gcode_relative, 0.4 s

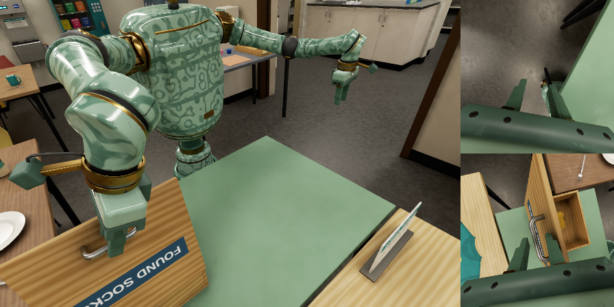R 504 -591 336, -24 -26 -94, -94 30 16, 30. L 563 325 212, 0 1 -100, -15 -99 -1, 40. Base. Camera 803 -644 645, -53 61 -59, 79 61 -7

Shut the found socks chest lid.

T1 G91 G1 X-0.9 Y0.4 Z-14.6
